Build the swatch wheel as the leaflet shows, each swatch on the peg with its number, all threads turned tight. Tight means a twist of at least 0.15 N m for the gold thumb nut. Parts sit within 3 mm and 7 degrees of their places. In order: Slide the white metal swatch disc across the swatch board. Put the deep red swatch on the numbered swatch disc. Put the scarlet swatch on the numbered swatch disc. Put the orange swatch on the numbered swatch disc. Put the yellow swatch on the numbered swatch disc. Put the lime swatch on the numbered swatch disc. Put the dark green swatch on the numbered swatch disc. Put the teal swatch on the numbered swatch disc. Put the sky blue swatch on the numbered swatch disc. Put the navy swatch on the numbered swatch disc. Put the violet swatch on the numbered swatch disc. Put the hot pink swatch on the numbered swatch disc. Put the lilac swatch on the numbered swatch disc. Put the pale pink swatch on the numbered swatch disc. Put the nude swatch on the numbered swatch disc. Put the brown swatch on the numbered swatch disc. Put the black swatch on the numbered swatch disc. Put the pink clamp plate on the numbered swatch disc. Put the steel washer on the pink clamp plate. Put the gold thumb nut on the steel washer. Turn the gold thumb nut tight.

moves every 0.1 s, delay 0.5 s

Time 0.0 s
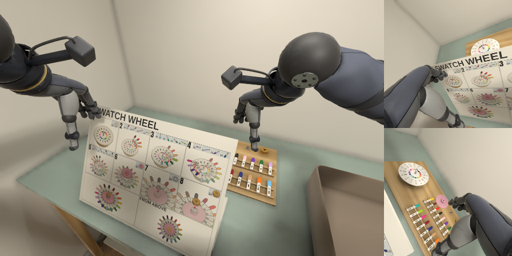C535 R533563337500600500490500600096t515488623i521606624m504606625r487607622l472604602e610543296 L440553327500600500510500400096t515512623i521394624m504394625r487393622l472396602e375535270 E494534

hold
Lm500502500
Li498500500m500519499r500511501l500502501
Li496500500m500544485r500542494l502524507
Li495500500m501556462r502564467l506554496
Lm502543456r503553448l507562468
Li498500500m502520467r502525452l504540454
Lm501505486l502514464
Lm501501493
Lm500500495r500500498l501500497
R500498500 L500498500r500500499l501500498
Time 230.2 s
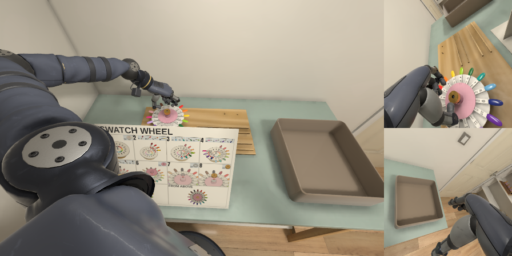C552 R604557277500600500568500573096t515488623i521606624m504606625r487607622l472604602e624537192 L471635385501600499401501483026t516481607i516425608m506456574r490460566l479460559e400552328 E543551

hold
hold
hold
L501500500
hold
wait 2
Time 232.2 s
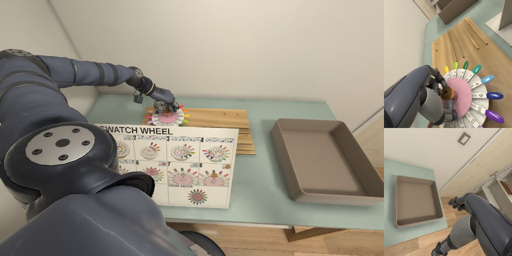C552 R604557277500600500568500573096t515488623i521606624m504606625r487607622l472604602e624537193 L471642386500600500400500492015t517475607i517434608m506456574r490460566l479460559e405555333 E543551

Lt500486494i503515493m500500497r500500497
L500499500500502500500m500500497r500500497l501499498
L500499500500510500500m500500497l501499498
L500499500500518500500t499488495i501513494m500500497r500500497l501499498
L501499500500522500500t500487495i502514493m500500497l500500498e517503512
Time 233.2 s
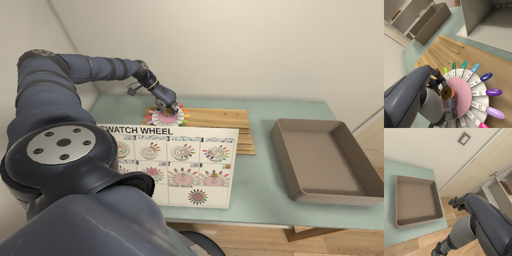C552 R604557277500600500568500573096t515488623i521606624m504606625r487607622l472604602e624537193 L471642385501600500406501533012t518473606i518435608m506456568r490460561l479459555e413558339 E543551

L500500499500503500500
L500500499500514500500
L500500499500524500500r500499499
L500500499499518501500
L500500500
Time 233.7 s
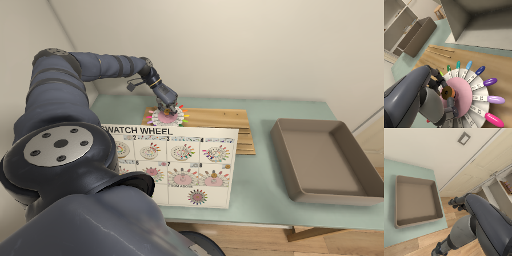C552 R604557277500600500568500573096t515488623i521606624m504606625r487607622l472604602e624537193 L471642385501600500416501554011t520472606i518435608m506456564r490459557l479459552e417559342 E543551

L500500500500501500500
Lt495488494r500499500
Lt497491496i502511495
Lt499497499i501504499
Lt500501500i500499500r500501500
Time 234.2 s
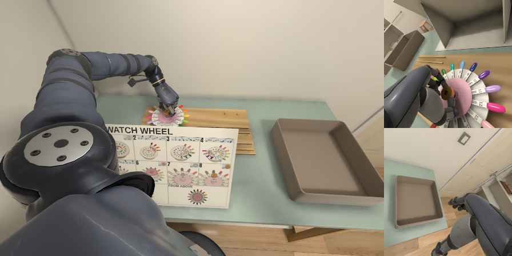C552 R604557277500600500568500573096t515488623i521606624m504606625r487607622l472604602e624537193 L471642385500600499431501573012t521472606i518435608m506455563r490458556l478458551e422560345 E543551

Lt500502500i500498500
Lt499504500i500497500
Lt499505500i500497499
Lt496510501i498491499m500501505r500500503l500501501
Lt496506500m500502507r500501504l501502505
Lt496503500i499495500m500502508r500501507l500501504
Lm500500506l500501503
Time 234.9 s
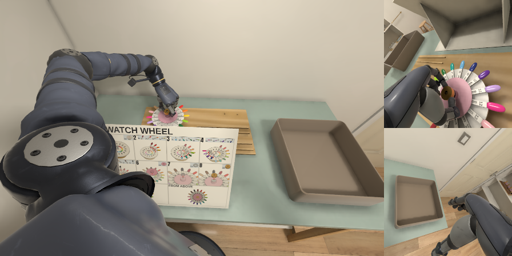C552 R604557277500600500568500573096t515488623i521606624m504606625r487607622l472604602e624537193 L471642385500600499432501573014t522474607i518433608m506455563r490458556l478458551e423560345 E543551

Lm500499504r500501504l500500502
Lt499500500r500500502
L500498500r500500502l500500502
L500492500m500500501r500500502
L500485499l500500502
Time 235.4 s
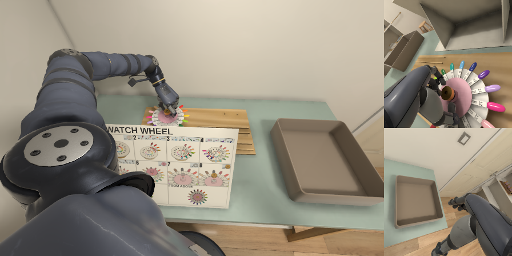C552 R604557277500600500568500573096t515488623i521606624m504606625r487607622l472604602e624537193 L471642385500600499432501573026t518482607i516424607m506457570r490459560l479460555e423560345 E543551

L500477497500496500500
L499470495500489500500
L499467489500477500500
L499468483500466500500l501501501
L499474481500464500500
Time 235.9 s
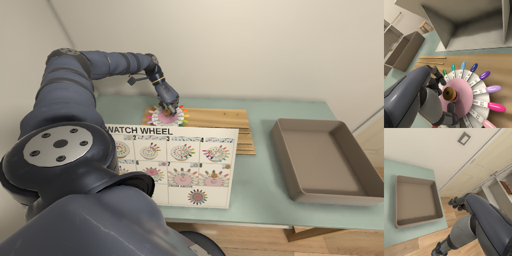C552 R604557277500600500568500573096t515488623i521606624m504606625r487607622l472604602e624537193 L472640385500600499432501573026t516482607i516425608m506456574r490460566l478460558e422560345 E543551

L499481482500467499500
L500487487500473499500
Re500500500 L500491491499480500500e483499480
L500495495499489500500
hold
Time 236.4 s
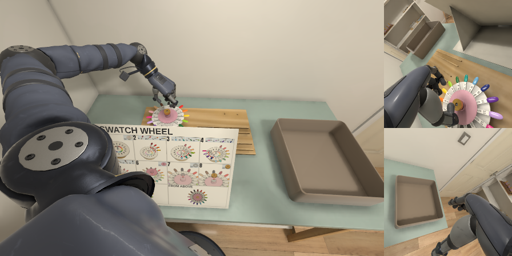C552 R604557277500600500568500573096t515488623i521606624m504606625r487607622l472604602e624537193 L471624379500600500409500540026t516482607i516425608m506456574r490460566l479461559e407554335 E543551

hold
hold
hold
hold
hold
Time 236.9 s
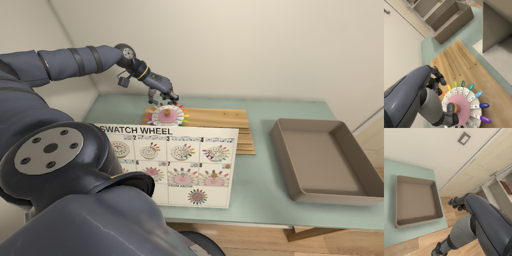C552 R604557277500600500568500573096t515488623i521606624m504606625r487607622l472604602e624537193 L471618374500600500400500504026t516482607i516425608m506456574r490460566l479461560e395551323 E543551

hold
hold
hold
hold
hold
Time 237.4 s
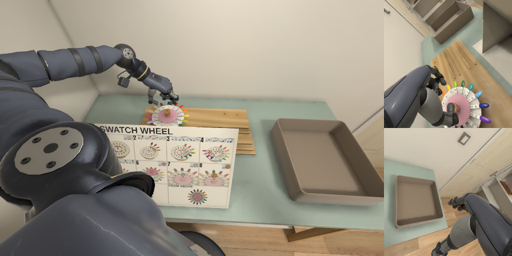C552 R604557277500600500568500573096t515488623i521606624m504606625r487607622l472604602e624537193 L471618374501600500400501504026t516482607i516425608m506456574r490460566l479461560e395551323 E543551

hold
hold
hold
hold
hold
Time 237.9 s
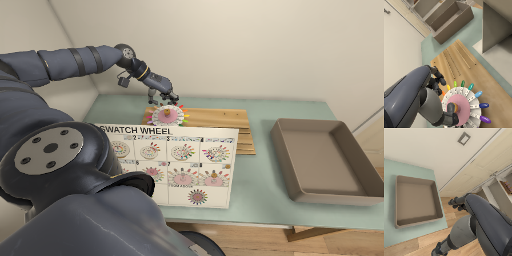C552 R604557277500600500568500573096t515488623i521606624m504606625r487607622l472604602e624537193 L471618374501600499400501504026t516482607i516425608m506456574r490460566l479461560e395551323 E543551

done
